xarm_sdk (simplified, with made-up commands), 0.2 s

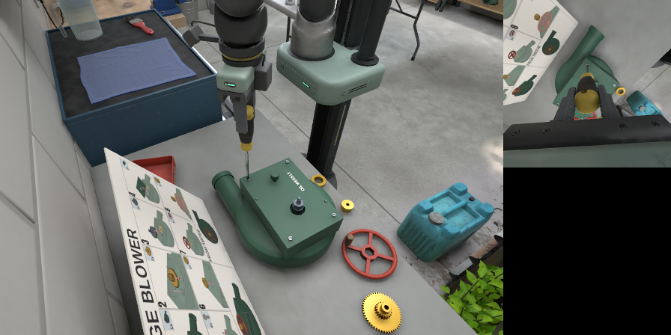R 504 375 288, 0 1 -100, -75 -66 -1, 32. Camera 704 757 629, -32 -59 -74, -87 50 -2
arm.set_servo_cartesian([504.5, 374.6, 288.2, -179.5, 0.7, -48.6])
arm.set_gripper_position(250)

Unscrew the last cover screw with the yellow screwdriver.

arm.set_servo_cartesian([504.8, 374.1, 285.2, -179.7, 0.7, -19.6])
arm.set_gripper_position(174)
